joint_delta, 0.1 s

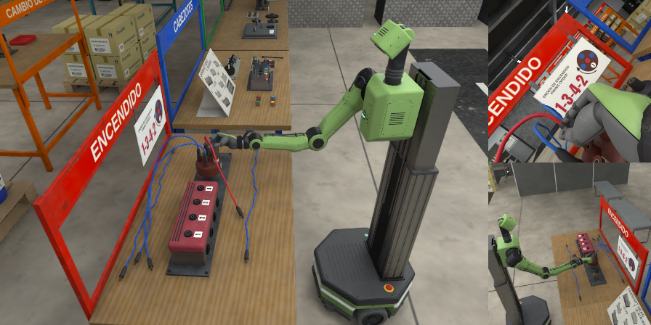R joints 35 -4 62 -5 84, 790 -93 206, 78 63 0, 63 -77 7, 9, tips 17 31 125, 21 55 127, 4 55 126, -12 51 121. Torso joints 692. Base. Camera 679 1340 1149, -3 -81 -59, -100 6 -3

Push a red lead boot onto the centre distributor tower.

R500500500500501491t502536484i498476489m501490495r500497499 B500500500
